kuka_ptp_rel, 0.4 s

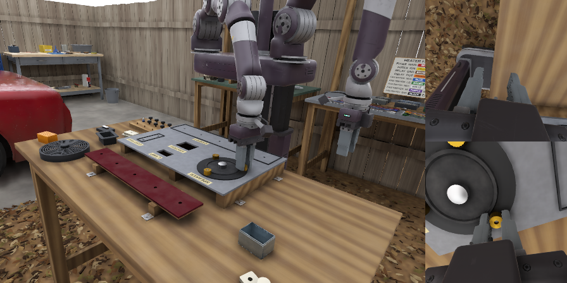R joints -59 63 28 56 0 34 160, 307 223 74, 0 -1 -100, -98 19 0, 18. L joints 80 17 58 105 21 0 -14, 103 432 133, 0 0 -100, 100 -6 0, 38. Torso joints 894. Base. Camera 913 643 413, -69 -63 -35, -68 73 5

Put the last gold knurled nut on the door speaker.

R: PTP_REL {A1 0.03, A2 -0.19, A3 0.35, A4 0.21, A5 0.06, A6 -0.78, A7 0.09}
R: GRIP(33.5)
